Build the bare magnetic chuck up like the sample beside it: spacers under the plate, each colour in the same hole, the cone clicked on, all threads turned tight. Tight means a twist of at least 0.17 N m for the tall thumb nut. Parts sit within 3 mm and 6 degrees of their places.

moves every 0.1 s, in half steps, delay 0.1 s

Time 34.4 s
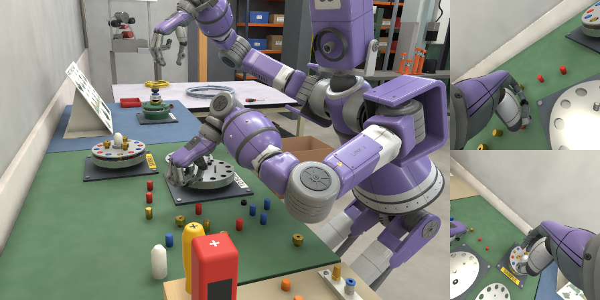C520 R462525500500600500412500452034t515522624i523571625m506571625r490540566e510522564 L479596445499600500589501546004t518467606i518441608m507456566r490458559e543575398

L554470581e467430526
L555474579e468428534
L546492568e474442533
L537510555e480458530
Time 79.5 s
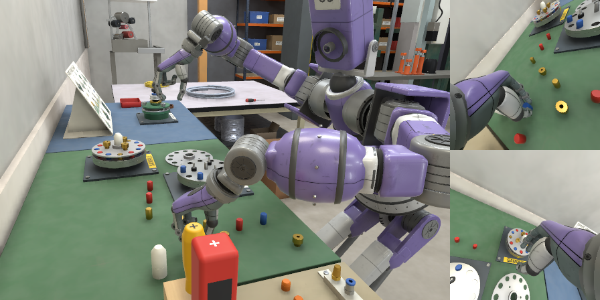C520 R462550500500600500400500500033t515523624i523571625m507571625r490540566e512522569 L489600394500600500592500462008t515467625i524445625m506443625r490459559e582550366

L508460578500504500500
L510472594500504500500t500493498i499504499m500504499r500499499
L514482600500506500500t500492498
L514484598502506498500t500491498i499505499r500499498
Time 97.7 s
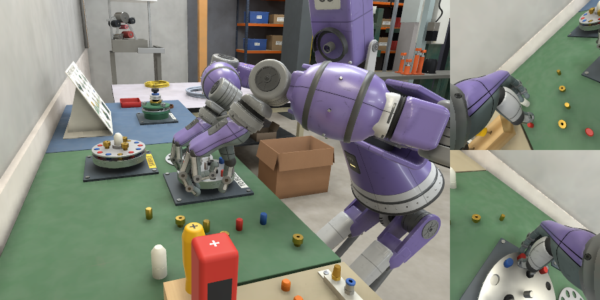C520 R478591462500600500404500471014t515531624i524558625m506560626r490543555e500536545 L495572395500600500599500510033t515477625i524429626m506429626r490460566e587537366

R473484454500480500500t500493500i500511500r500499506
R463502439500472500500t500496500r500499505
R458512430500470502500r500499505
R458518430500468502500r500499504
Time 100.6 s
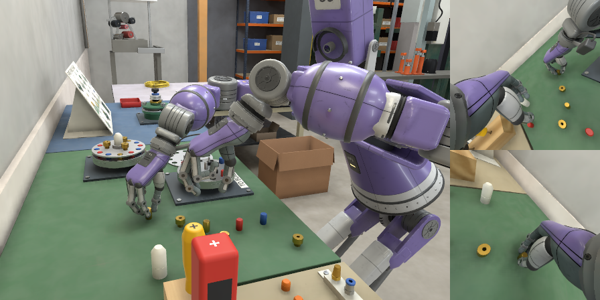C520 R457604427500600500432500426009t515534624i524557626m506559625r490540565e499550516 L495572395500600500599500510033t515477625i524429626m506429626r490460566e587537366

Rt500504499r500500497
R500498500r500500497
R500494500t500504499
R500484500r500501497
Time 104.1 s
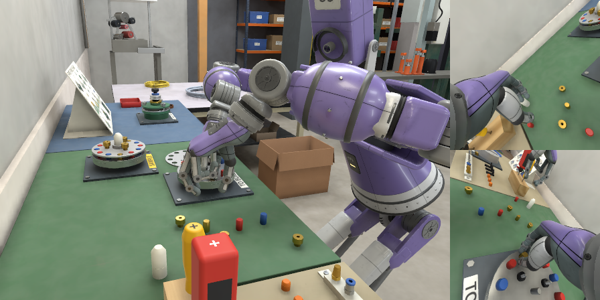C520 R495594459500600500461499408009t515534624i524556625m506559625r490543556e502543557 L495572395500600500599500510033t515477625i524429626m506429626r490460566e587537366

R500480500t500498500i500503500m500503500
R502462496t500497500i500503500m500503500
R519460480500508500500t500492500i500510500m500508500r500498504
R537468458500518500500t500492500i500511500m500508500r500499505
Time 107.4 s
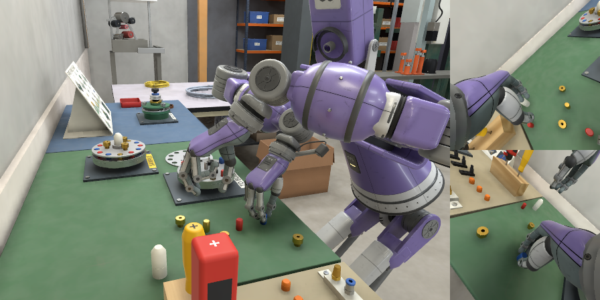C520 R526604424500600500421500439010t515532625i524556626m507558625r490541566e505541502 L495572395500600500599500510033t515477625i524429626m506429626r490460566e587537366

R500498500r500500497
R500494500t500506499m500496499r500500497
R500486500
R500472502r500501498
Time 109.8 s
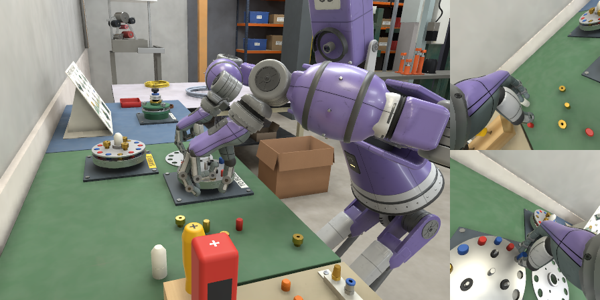C520 R476589486501600500400501504008t515534624i524557625m506558626r490543556e504537561 L495572395500600500599500510033t515477625i524429626m506429626r490460566e587537366

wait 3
R500504500
R498508500
R498514500
R500516498
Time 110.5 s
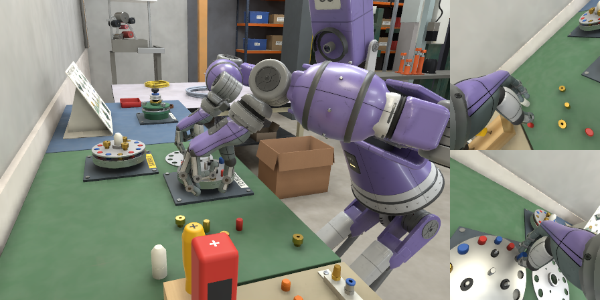C520 R476590486500600500400500504008t515534624i524557625m506558626r490543556e504537561 L495572395500600500599500510033t515477625i524429626m506429626r490460566e587537366

R502516498
R500516500
hold
hold
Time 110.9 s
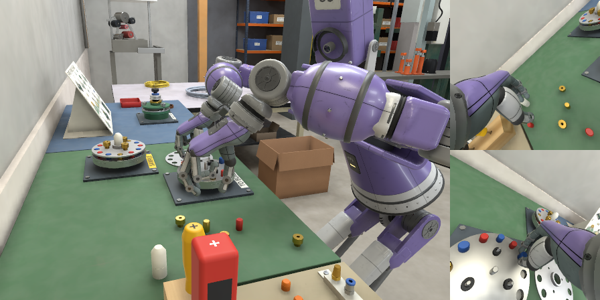C520 R476594486500600500400500504008t515534624i524557625m506558626r490543556e503539561 L495572395500600500599500510033t515477625i524429626m506429626r490460566e587537366

hold
R500500500500502500500t501507498i499496499m500497499 L499532478500492500500m500501500
R500500500500504500500t500502500i500499500m500499500 L498562455500484500500
Rt500499500i500501500m500501500 L499576443500480500500
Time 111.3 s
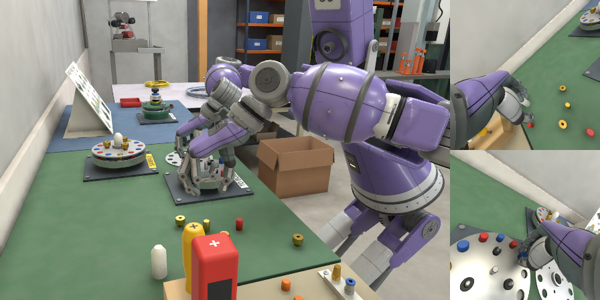C520 R476594486500600500400500505008t515534624i524557625m506558626r490543556e503539560 L495575393500600500599500512033t515477625i524429626m506429626r490460566e587538366

R500494500t500499500i500501500m500501500 L499576445500480502500
R500478500t500498500i500502500m500502500 L500574454500482502500
R497462506t500498500i500503500m500503500e507476507 L499568462500486500500e506516499
R480456534500498500500t500495500i500506500m500506500r500499501 L499542476498492500500
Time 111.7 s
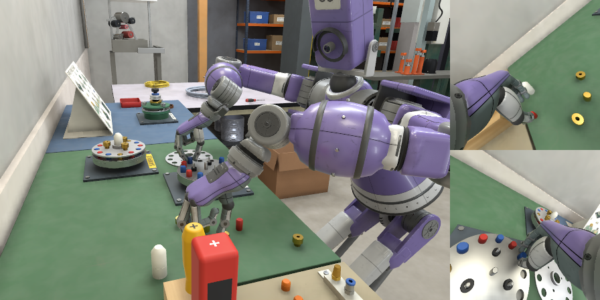C520 R476593486500600500400500506011t514532625i524559626m506559626r490543556e503538560 L494589383500600500597500525033t515477625i524429626m506430626r490459566e590545365

R462456564500496500500t500490500i500511500m500511500r500498505
R454458579500496500500t501486500i500515500m500515500r500497507 L500500502
R452456579500496500500t501483500i500517500m500517500r500498506
R450456578500496500500i500513500m500513500r500499505
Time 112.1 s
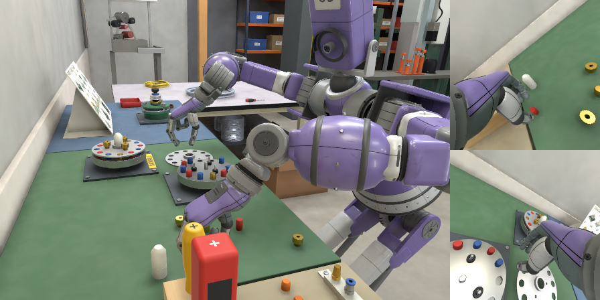C520 R471584495500600500400500504027t514525625i524567626m506568626r490542559e509536571 L494596379500600499595500530033t515477625i524429626m506430626r490459566e590545364

R450458578500496502500
R454466575500496502500e533498542
R459476567500496500500
R477488539
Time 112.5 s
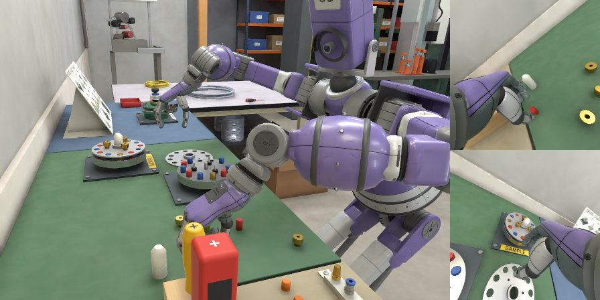C520 R459574514500600500400500501057t515511625i524582626m506583626r490540566e516536582 L494596379500600499596500530033t515477625i524429626m506430626r490459566e590545364

R492498513
hold
hold
L502516500t500496500i500504500m500504500
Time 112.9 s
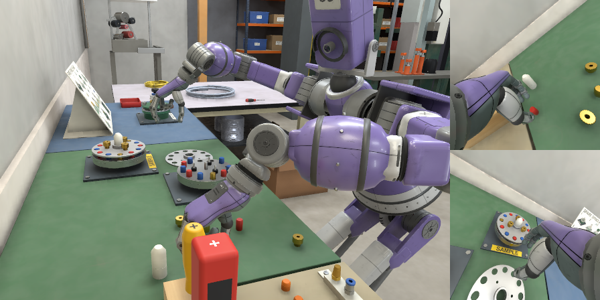C520 R456572519500600500400500500057t515511625i524583626m506583626r490540566e518537584 L494597379500600499596500530033t515477625i524429626m506430626r490460566e590545364

L502532500502500500500t500494500i500506500m500506500
L502534498t500494500i500506500m500506500
L500526498t500494499i500507499m500506499
L500518500t500495499i500507499m500506499
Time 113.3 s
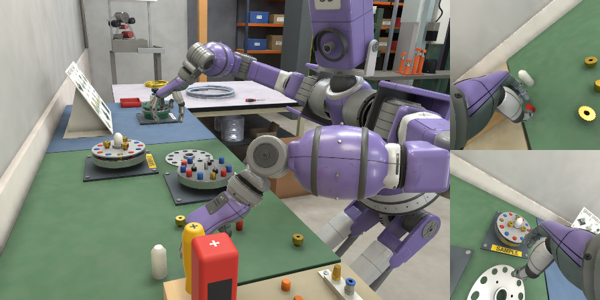C520 R456573519500600500400500500057t515511625i524583626m506583626r490540566e518537584 L495602379500600500596500530021t515471625i524435626m506436626r490459566e590547364

L500512502t500496500i500506500m500506500
Lt500497500i500504500m500505500
Lt500497500i500504500m500505500
Lt500501500i500506500m500501500
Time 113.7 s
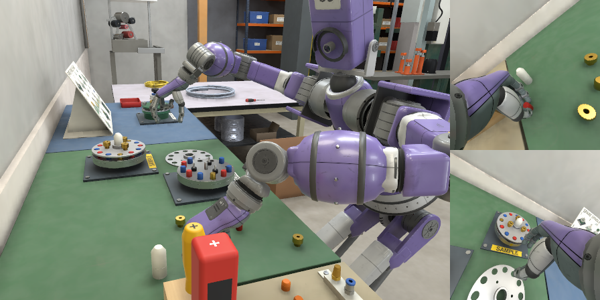C520 R456573519500600500400500500057t515511625i524583626m506583626r490540566e518536584 L495604379500600500596500530011t515468625i524442625m506442626r490459566e590548364

Lt500496499i500502500m500502499
Lt501491497i499502498m500503498r500500498
Li499501498r500500497
Lt500492498i499503499
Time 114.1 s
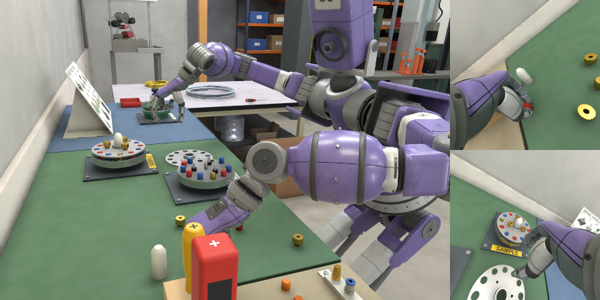C520 R456573519500600500400500500057t515511625i524583626m506583626r490540566e518536584 L495604379500600500596500530009t515467624i524443625m506443625r490459565e590548364

Lt500494499m500504499r500500497
L500498500r500500497
L500496500
L500486500t500493498m500504498r500499498
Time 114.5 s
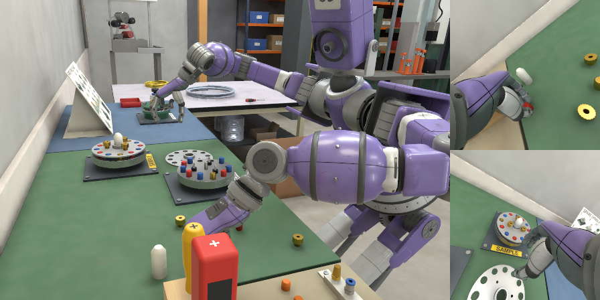C520 R456573519500600500400500500057t515511625i524583626m506583626r490540566e518536584 L495604379500600500596500530009t515467624i524443626m506443626r490459561e590548364

L501476506r500499498
L505474541t500492498
L508476582i499504498r500499498
L509478602e471482508
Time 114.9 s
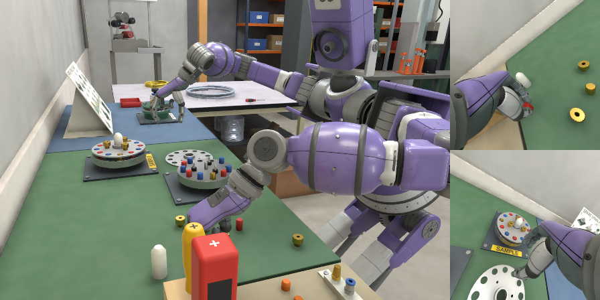C520 R456573519500600500400500500057t515511625i524583626m506583626r490540566e518536584 L495599385500600500596500530009t515466624i524443626m506443626r490458558e590547364

L509480602t501491497e462478511
L510480600m500505498r500499499e456476515
L512480600i499505499
L511478602
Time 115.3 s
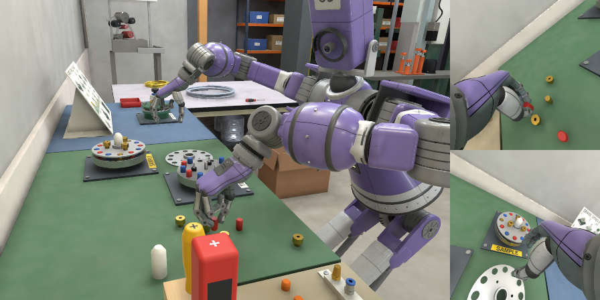C520 R456573519500600500400500500057t515511625i524583626m506583626r490540566e518537584 L497595407500600500595500530008t516466624i524443625m506443626r490457557e582543367

L509478604r500500499
L509480602
L509480602e428470545
L510478600e429464554
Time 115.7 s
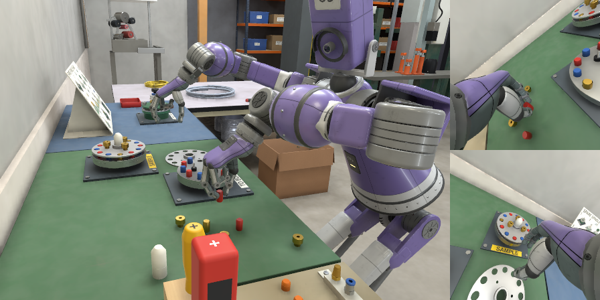C520 R456573519500600500400500500057t515511625i524583626m506583626r490540566e518537584 L500590429500600500595500530008t516466624i524443626m506443626r490457556e569538373

L511478604
L511480602
L510480600
L511480602e438468581
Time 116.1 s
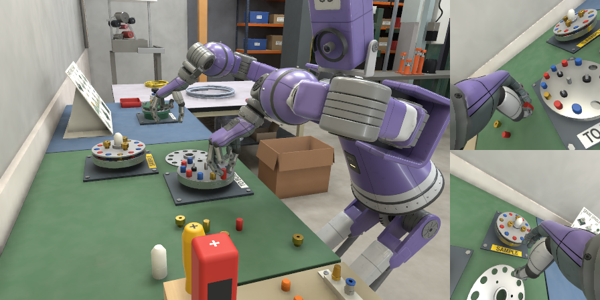C520 R456573519500600500400500500057t515511625i524583626m506583626r490540566e518537584 L502586451500600500595500530008t516466624i524443626m506443626r490457556e553532385

L509480602
L510484600
L510496598
L507524571
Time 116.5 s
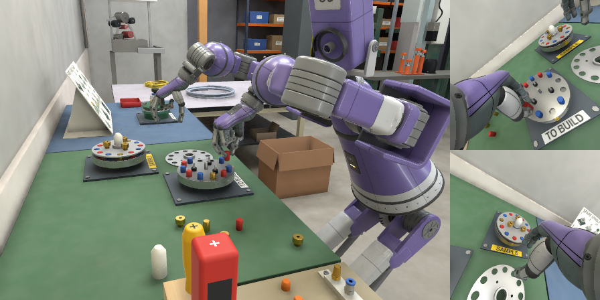C520 R456573519500600500400500500057t515511625i524583626m506583626r490540566e518537584 L504582473500600500595500530008t516466624i524443626m506443626r490457556e541526403

L505548541e475516539
L502540514
hold
hold
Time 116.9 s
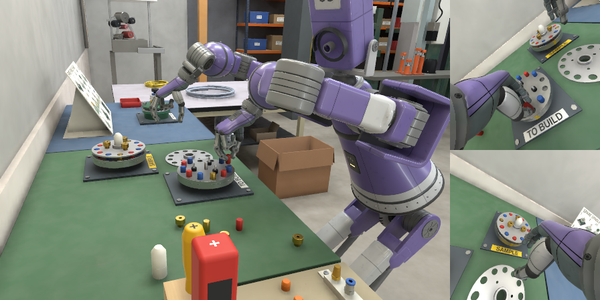C520 R456573519500600500400500500057t515511625i524583626m506583626r490540566e518536584 L505589481500600500595500530008t516466624i524443626m506443626r490457556e535528414

hold
hold
L500504498
L498510498
L498514498
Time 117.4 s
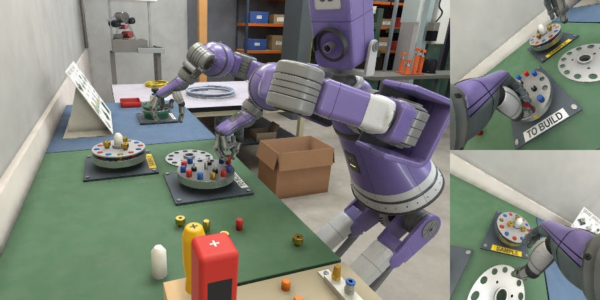C520 R456573519500600500400500500057t515511625i524583626m506583626r490540566e518536584 L505590480500600500596500530008t516466624i524443626m506443626r490457556e535529413

L500516500
L500518500
L500516500
hold
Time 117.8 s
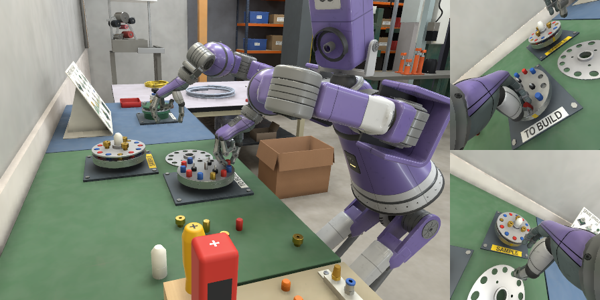C520 R456573519500600500400500500057t515511625i524583626m506583626r490540566e518536584 L505593480500600500595500530008t516466624i524443626m506443626r490457556e534531413

hold
hold
L500502500t500496499i500502499m500502499
L500502500500502500500t500501500i500501500m500501500
L500500500i500499500m500499500
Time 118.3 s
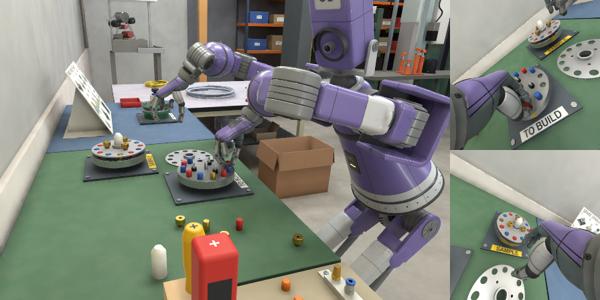C520 R456573519500600500400500500057t515511625i524583626m506583626r490540566e518536584 L505594480500600500595500530008t516467624i524443626m506443626r490457556e534531413

L500494500t500501500i500498500m500498500
L500478500t500501500i500497500m500497500
L499464496t500502500i500497500m500497500
L496458471500502500500t500508500i500490500m500490500r500501504
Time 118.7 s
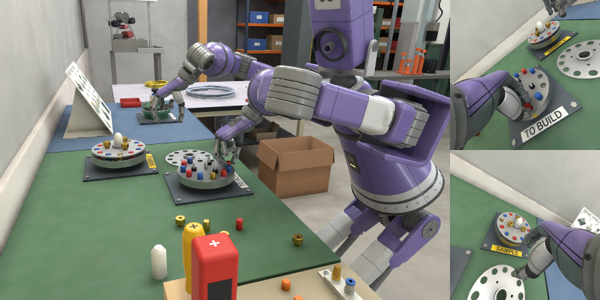C520 R456573519500600500400500500057t515511625i524583626m506583626r490540566e518536584 L505592480500600500596500529012t516469624i524441626m507441626r490457556e534530413

L489462442500504500500t500509500i500489500m500489500r500501505e535480442
L484482419500506500500t500506500r500501505
L481502407500506500500r500501505
L482512403500508500500r500501505
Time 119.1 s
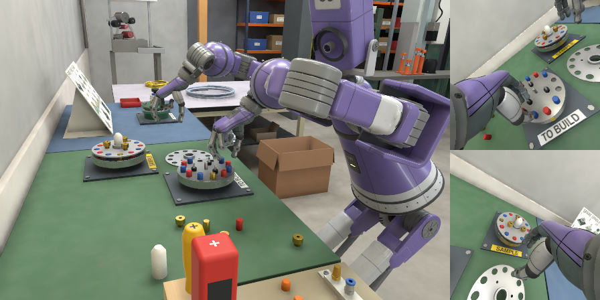C520 R456572519500600500400500500057t515511625i524583626m506583626r490540566e518536584 L503585470500600500596500526031t515477624i524430626m507431626r490458560e541527402

L482512405500508500500r500501504
L482512405500506500500e563522429
L482512405500506500500e566516438
L482512403500506500500
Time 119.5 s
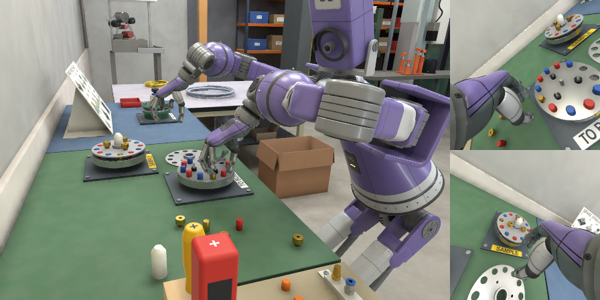C520 R456573519500600500400500500057t515511625i524583626m506583626r490540566e518536584 L499588449500600500598500521033t515477624i524429626m507429626r490459566e554533384

L482512403500506500500
L482514403498506500500
L481516407498506500500
L485526424500506500500
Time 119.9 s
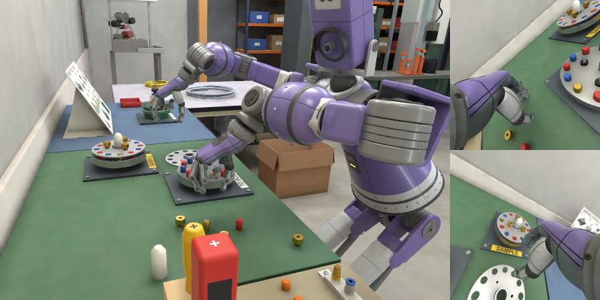C520 R456573519500600500400500500057t515511625i524583626m506583626r490540566e518536584 L495591428500600500599500516033t515477624i524429626m507429626r490459566e568538373

L489536440e532520482
L494528467500502502500i500501500e517508492
Le506504497
hold
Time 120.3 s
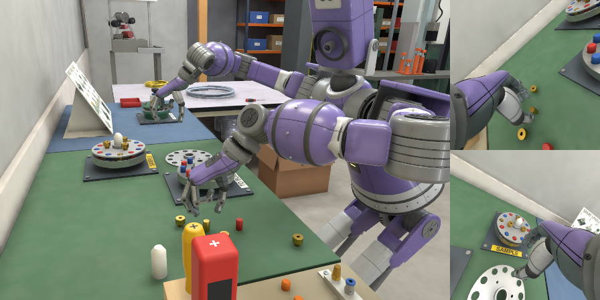C520 R456573519500600500400500500057t515511625i524583626m506583626r490540566e518536584 L492597415500600500599500513033t515477624i524429626m507429626r490459566e575542369

hold
hold
hold
L500516502t500495500i500507500m500506500
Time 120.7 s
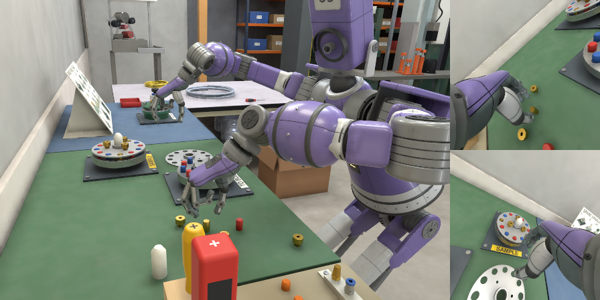C520 R456572519500600500400500500057t515511625i524583626m506583626r490540566e518537584 L492597415500600500599500513032t515477624i524430626m507429626r490459566e575543369

L500532502
L500534502t499495500i500507500m500506500
L500526500t499495500i500507500m500506500
L502518500t500496500i500507500m500506500
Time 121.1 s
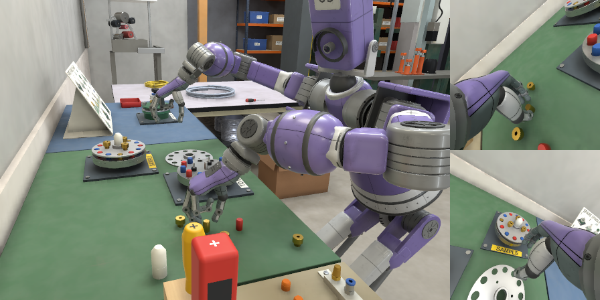C520 R456573519500600500400500500057t515511625i524583626m506583626r490540566e518537584 L492602415500600500599500513022t515473624i524437626m507435626r490459566e574545369

L500510500t500496500i500507499m500506499
Lt500495500i500507499m500506499
Lt500495500i500507500m500506500
Lt500497499i499501499m500501499
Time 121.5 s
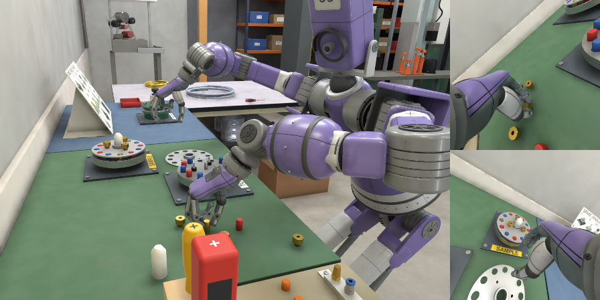C520 R456573519500600500400500500057t515511625i524583626m506583626r490540566e518537584 L492604415500600500599500513010t515469625i524445626m507442625r490459566e574546369

Lt501493497i498502498m499502498r500500499
Lt501490496i498502497m499503497r500500497
Lt501491497
Lt501492498i499505498m500505498r500500497
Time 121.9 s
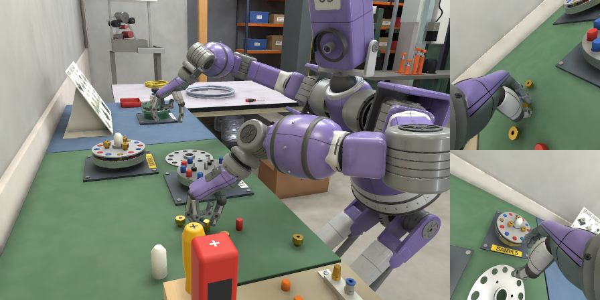C520 R456573519500600500400500500057t515511625i524583626m506583626r490540566e518537584 L492604415500600500599500513008t515467624i523445625m506442625r490459564e574546369

Li499505499r500500497
L500498500
L500494500r500500497
L500484500
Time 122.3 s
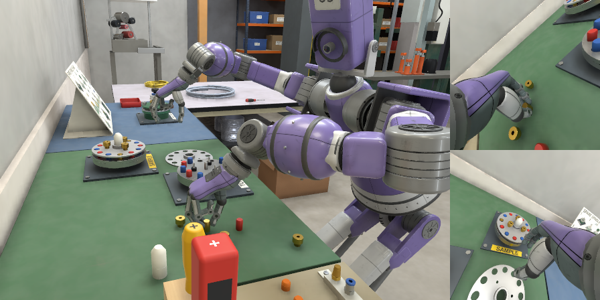C520 R456573519500600500400500500057t515511625i524583626m506583626r490540566e518537584 L492604415500600500599500513008t515467624i523446625m506442625r490459560e574546369

L502472502t500492498r500499497
L500446518e495470505
L499426538e482454514
L500438568r500499498
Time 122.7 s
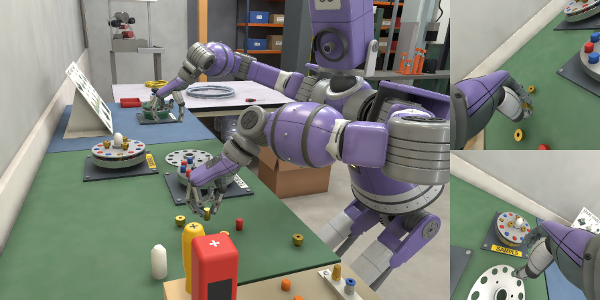C520 R456572519500600500400500500057t515511625i524583626m506583626r490540566e518537584 L492597417500600500599500513008t515467624i523446625m506442625r490459557e574543370

L500462595
L499480605
L499484605e431474552
L501486609e428472564
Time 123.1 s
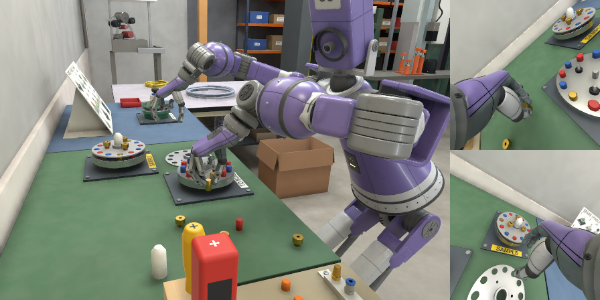C520 R456573519500600500400500500057t515511625i524583626m506583626r490540566e518536584 L492587438500600500599500513008t514467624i523446625m506442625r490458556e563536377

L501484607e433474566
L501484609e434474576
L499486605
L499484605
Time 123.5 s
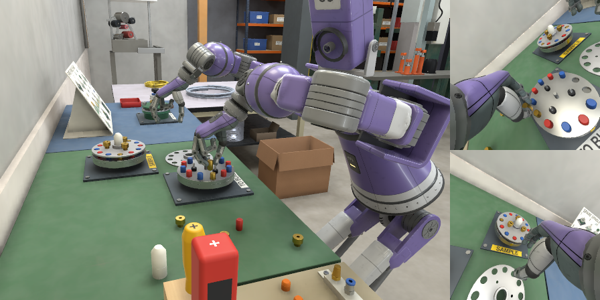C520 R456573519500600500400500500057t515511625i524583626m506583626r490540566e518537584 L492585458500600500599500513008t514467624i523446625m506442625r490458556e548530392

L501486607
L499490605e458482592
L499500603
L501528573
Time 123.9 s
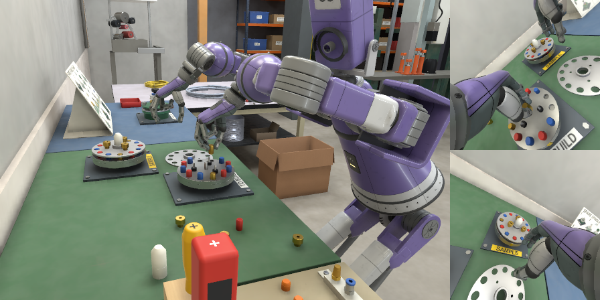C520 R456573519500600500400500500057t515511625i524583626m506583626r490540566e518536584 L492582484500600500599500513008t514467624i523446625m506442625r490458556e536527411

L501552538
L498540514
L500516504
hold
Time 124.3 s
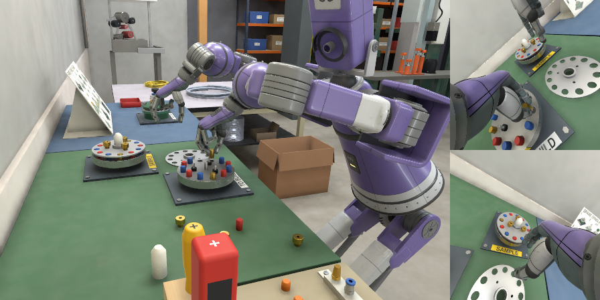C520 R456573519500600500400500500057t515511625i524583626m506583626r490540566e518536584 L492589491500600500599500513008t514467624i523446625m506442625r490458556e532530421

hold
hold
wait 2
L500504502
L498510504
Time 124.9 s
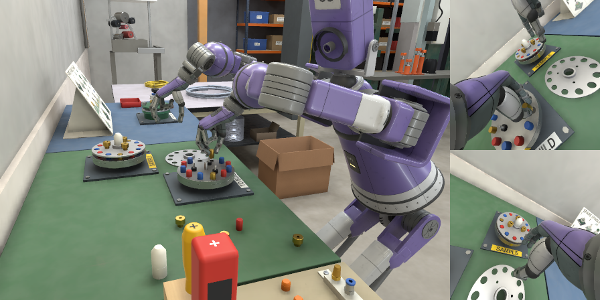C520 R456573519500600500400500500057t515511625i524583626m506583626r490540566e518536584 L492589491500600500599500513008t514467624i523446625m506442625r490458556e532530421

L498516504
L500518502
L500516500
L500514500e500500498
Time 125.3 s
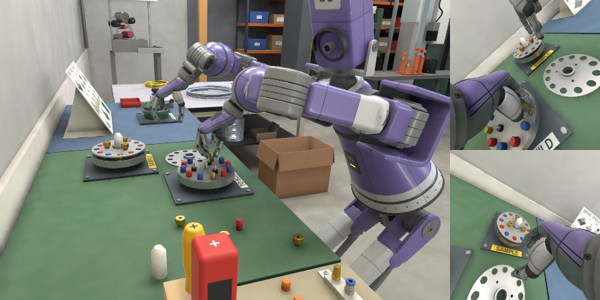C520 R456573519500600500400500500057t515511625i524583626m506583626r490540566e518536584 L492593492500600500599500513008t514467624i523446625m506442625r490458556e531532421

L500510500
hold
hold
hold
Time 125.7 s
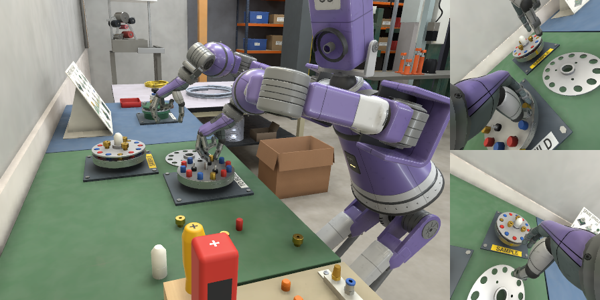C520 R456573519500600500400500500057t515511625i524583626m506583626r490540566e518537584 L492594492500600500599500513008t514467624i523446625m506442625r490458556e531532422

Lt501496499i500502499m500502499
L500500500500502500500t500501500i500501500m500501500
L500498500i500499500m500499500
L500494500t500501500i500498500m500498500
L500478500t500502500i500497500m500497500
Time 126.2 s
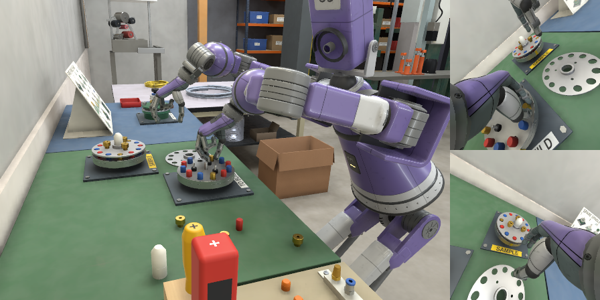C520 R456573519500600500400500500057t515511625i524583626m506583626r490540566e518537584 L492594492500600500599500512010t514469624i524446625m506442625r490458556e531532421

L503462494500502500500t500503500i500497500m500497500
L508456471500508500500t500508500i500488500m500492500r500501504
L515462443500516498500t501508500i500487500m500491500r500501505
L520480418500522498500t501504500r500501505e544490405
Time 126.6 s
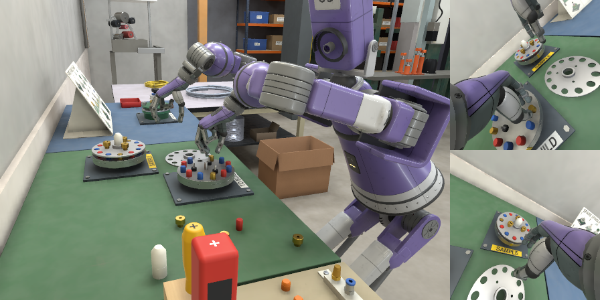C520 R456573519500600500400500500057t515511625i524583626m506583626r490540566e518537584 L493588490500600500600500510018t514472624i524441625m506437625r490458556e533529418

L524498406500524500500m500496500r500501506
L524506402500526500500r500501505
L525508400500526498500r500501504
L525508400500526498500e583524403
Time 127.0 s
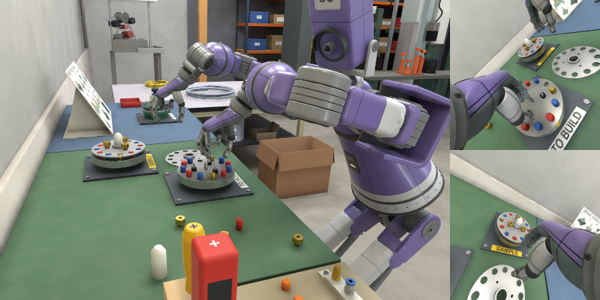C520 R456573519500600500400500500057t515511625i524583626m506583626r490540566e518537584 L497585471500600500600500492032t515477624i524430625m506430625r490460564e544530396

L524508402500526500500e592520413
L524508402500524500500
L524508402500524500500
L524508402500526498500
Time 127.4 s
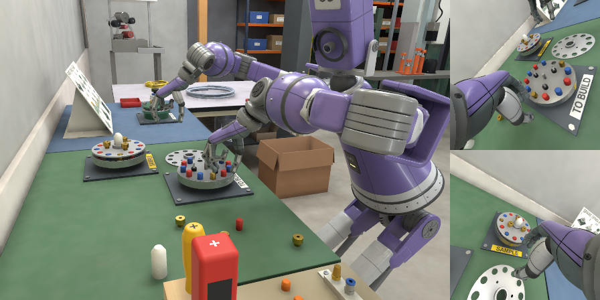C520 R456573519500600500400500500057t515511625i524583626m506583626r490540566e518537584 L503587449500600500596500473032t515476624i524430625m506430625r490460566e564536376

L525508400498526498500
L524508402498526500500
L524514408500526500500
L519534428500520500500e562524486
